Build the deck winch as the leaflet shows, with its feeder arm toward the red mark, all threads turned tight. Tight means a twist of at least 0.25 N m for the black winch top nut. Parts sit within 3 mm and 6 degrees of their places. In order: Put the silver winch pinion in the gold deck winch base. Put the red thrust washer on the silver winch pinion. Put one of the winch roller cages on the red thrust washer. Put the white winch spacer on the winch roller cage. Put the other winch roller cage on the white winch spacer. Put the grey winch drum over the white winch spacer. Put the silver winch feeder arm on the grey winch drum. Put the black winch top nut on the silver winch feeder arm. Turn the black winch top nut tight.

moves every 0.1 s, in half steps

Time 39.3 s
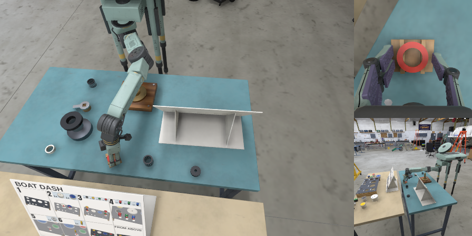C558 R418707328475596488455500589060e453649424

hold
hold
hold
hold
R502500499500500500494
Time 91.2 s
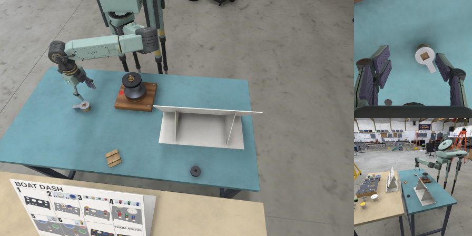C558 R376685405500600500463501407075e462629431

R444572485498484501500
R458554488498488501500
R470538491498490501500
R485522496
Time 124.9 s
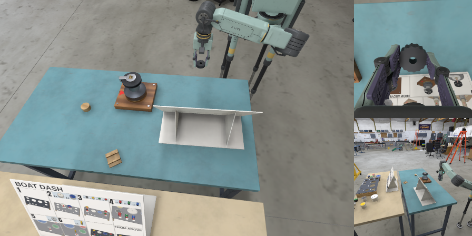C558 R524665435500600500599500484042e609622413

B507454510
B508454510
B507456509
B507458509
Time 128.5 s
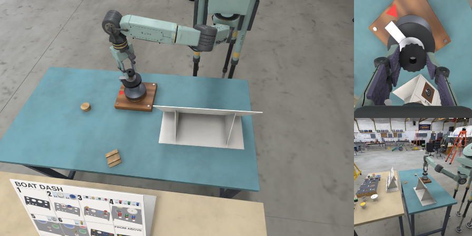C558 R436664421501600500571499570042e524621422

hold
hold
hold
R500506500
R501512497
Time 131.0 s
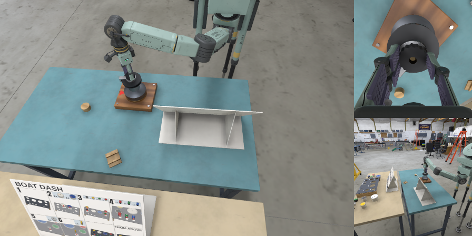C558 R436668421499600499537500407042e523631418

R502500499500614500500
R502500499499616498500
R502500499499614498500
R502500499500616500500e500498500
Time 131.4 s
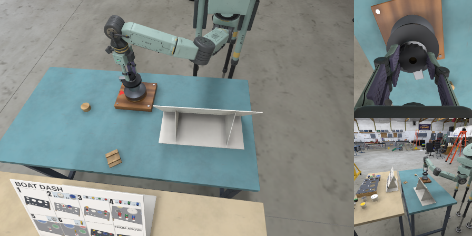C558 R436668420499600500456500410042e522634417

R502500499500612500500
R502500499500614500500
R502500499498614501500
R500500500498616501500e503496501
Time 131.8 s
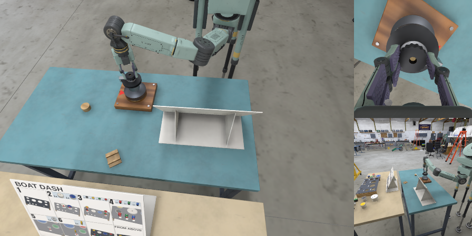C558 R436668420500600501404500471042e522635417

R500500500498614501500e504488502
R500500500500614500500
R499500498500616500500
R500500500500616500500
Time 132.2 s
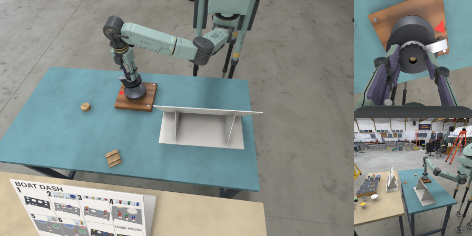C558 R436668420500600501414500551042e522634418

R500500500500614500500
R500500500500614500500
R500500500500608500510
R500500500500570500500
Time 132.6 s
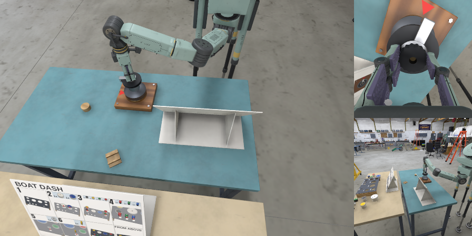C558 R436668420501600500477500597044e520636418

R500500500500528500500
hold
R498500501500494500500
R500500500500456500500e508474504
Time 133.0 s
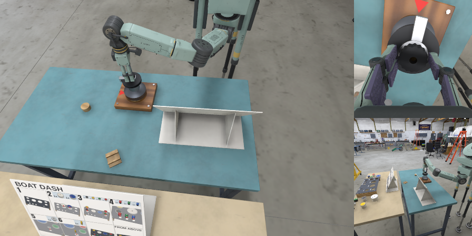C558 R435668420501600500488500599053e520637418

R500500500500414500500
R502500499500394500500
R500500500501392502500
R499500498500390500500
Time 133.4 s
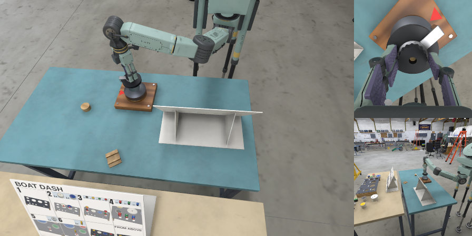C558 R435668420500600501428500569053e522632418

R500500500500388500500
R500500500500390500500
R502500499500390500500
R500500500500392500500
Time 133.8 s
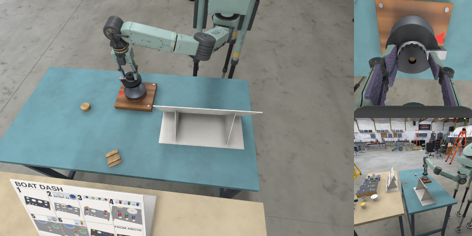C558 R435668420500600501400500497053e523629419

R500500500500388500500
R500500500500390500500
R500498500500392500500
R501498502500390500500
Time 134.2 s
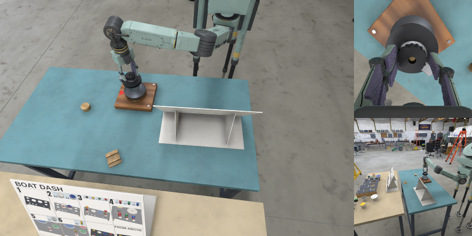C558 R435668420500600500433500426053e524625420

R500500500500390500500
R500500500500390500500e505490504
R500500500500390500500
R500500500500392500500e499504498
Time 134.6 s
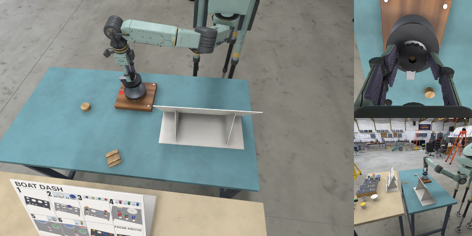C558 R436668420500600500507500400053e525622421

R500500500500392500500e499510496
R500500500500392500500
R500500500500388500500e498498501
R501500502500390500500e499504498
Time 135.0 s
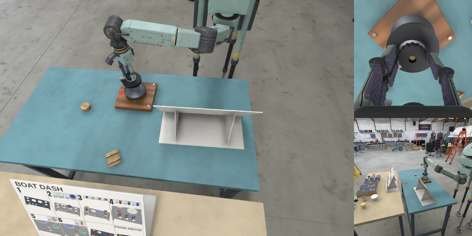C558 R436668420500600499576500435053e525623421

R500500500500390500500
R502500499500390500500e500500500
R500500500500398500500e499506498
R500502500500436500500
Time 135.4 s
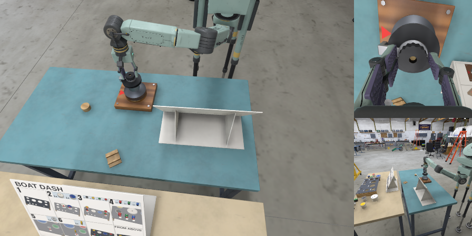C558 R436668420500600500600500508053e525623421

R500500500500476500500
hold
R500500500500500500486
hold
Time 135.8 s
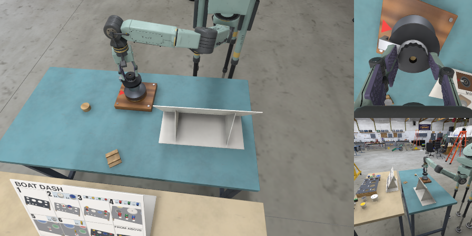C558 R436668420500600500598500519052e525623421

hold
hold
hold
hold
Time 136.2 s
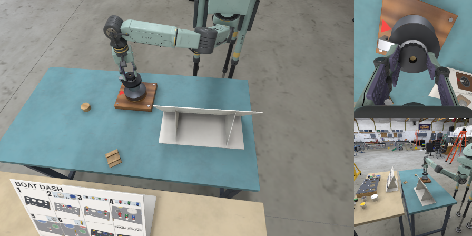C558 R436668420500600500598500519043e524623421

R500500500500500500493
R500500500500500500504
hold
hold
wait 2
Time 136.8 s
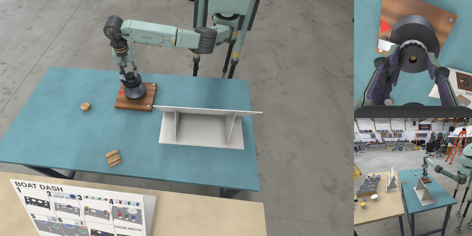C558 R436668420500600500598500519043e524623421

R500500500500544500500
R500500500500590500500
R500500500500610500500
R500500500500610500500
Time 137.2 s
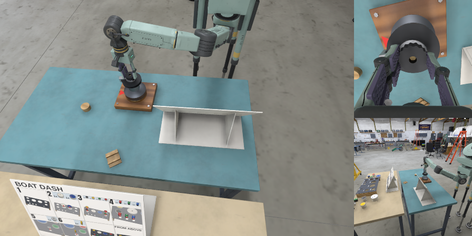C558 R436668420500600499591500459043e524626420

R500500500500608500500
R500500500500610500500
R500500500500610500500
R500500500500610500500
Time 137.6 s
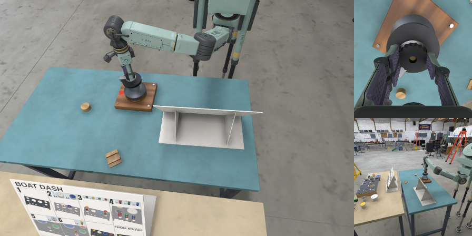C558 R436668420500600499535500406043e523629419

R500500500500612500500
R502500499500612500500
R502500499500612500500
R502500499500608500500
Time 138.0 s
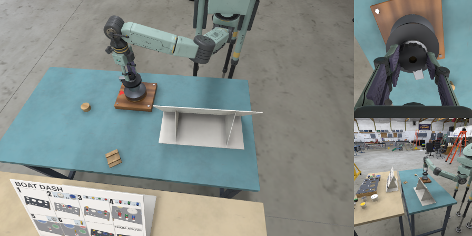C558 R436668421499600500457500410043e523632418

R502500499500608500500
R502500499500612500500
R502500499500608500500e500498500
R502500499500608500500
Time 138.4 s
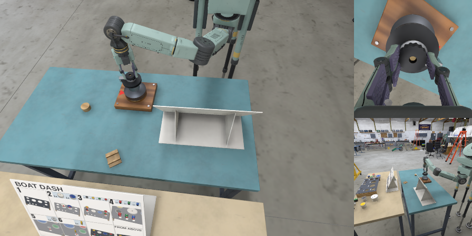C558 R436668421500600501405500468043e522634417

R501500497498608501500
R501500497498610501500
R501500497500612500500
R501500497500612500500e502488503
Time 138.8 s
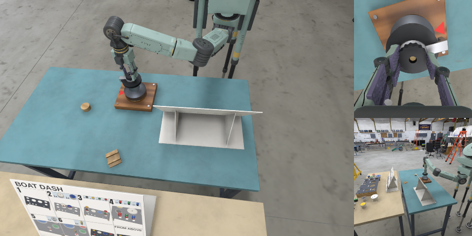C558 R436668421500600501411500545043e521636417

R501500497498610501500
R501500497498610501500
R499500498500610500500
R499500498500604500510
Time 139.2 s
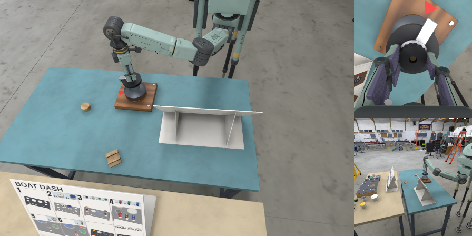C558 R436668421501600501471500596043e521635418

R499500498500566500509
R499500498500524500500
R500500500
R501500502500492500500
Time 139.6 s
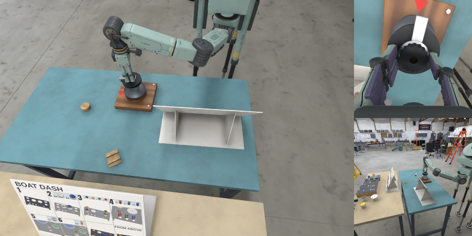C558 R436668420501600500489500599052e521636417

R501500502500454500500
R500500500500414500500
R500500500500396500500
R500500500500390500500
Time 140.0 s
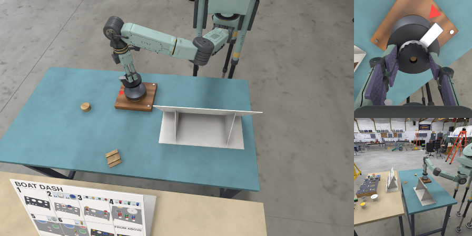C558 R436669420501600501435500576052e522634418

R500500500500388500500
R500500500500390500500
R499500498500390500500
R500500500500390500500
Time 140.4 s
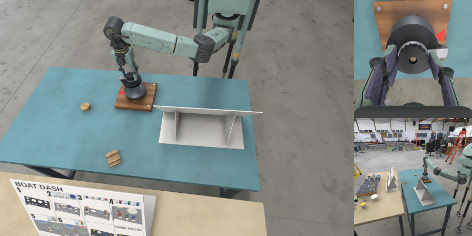C558 R436669420500600501400500506052e523632418

R500498500500392500500
R500498500500390500500
R500500500500390500500
R500500500500390500500
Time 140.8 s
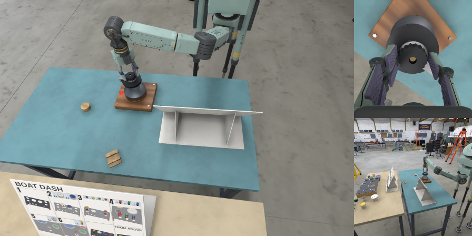C558 R436668420500600500426500433052e524628419

R500500500500388500500
R500500500500390500500e507474510
R500500500500392500500
R500500500500392500500e502490503
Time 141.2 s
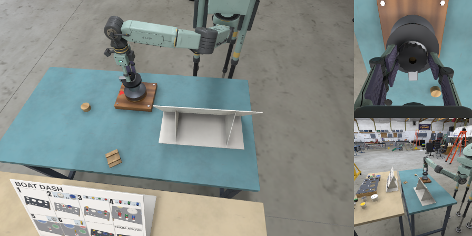C558 R436668420500600500496500400052e525624421

R500500500500390500500e499504498
R500500500500388500500
R500500500500392500500e500500500
R500498500500390500500e499504498
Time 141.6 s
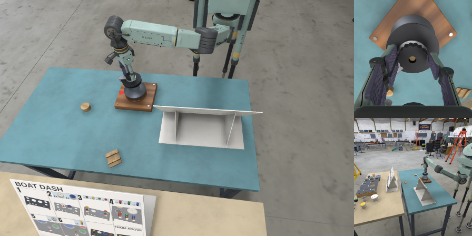C558 R436668420500600500569500428052e525623421

R500500500500390500500
R500502500500390500500e498498501
R498500501500390500500e497504499
R500500500500398500500
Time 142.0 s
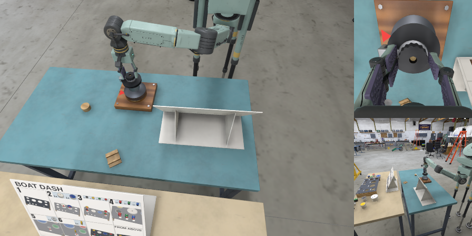C558 R436668420500600500600500499052e525624421

R500500500500432500500
R500500500500474500500
hold
R500500500500500500486
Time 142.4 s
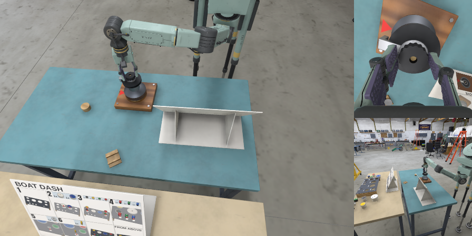C558 R436669420500600500598500519052e525623421

hold
hold
hold
hold
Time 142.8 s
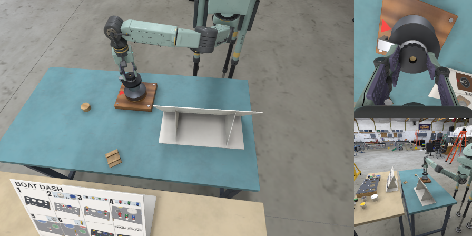C558 R436669420500600500598500519043e525623421

hold
R500500500500500500493
R500500500500500500504
hold
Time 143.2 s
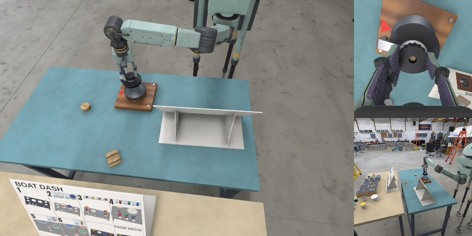C558 R436669420500600500598500520043e525623421

hold
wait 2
R500500500500546500500
R500500500500590500500
R500500500500610500500
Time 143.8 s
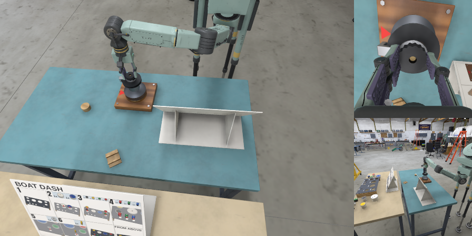C558 R436669420500600499599500489043e525624421

R500500500500610500500
R500500500500610500500
R500500500500612500500
R500500500500608500500
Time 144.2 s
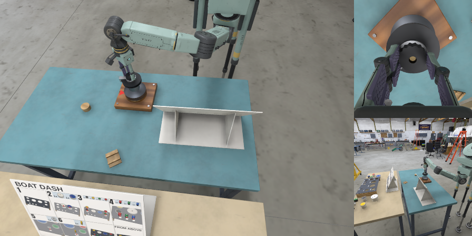C558 R436669420500600499560500420043e524628419

R500500500500608500500
R500500500500612500500
R500500500500612500500
R500500500500608500500
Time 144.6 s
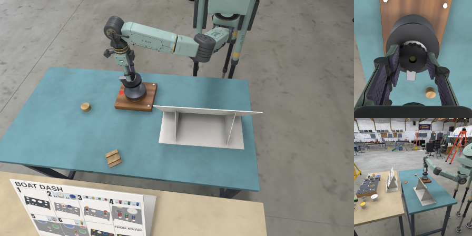C558 R436669420500600500486500401043e523631418

R502500499500612500500
R502500499500610500500
R502500499500610500500
R502500499500608500500
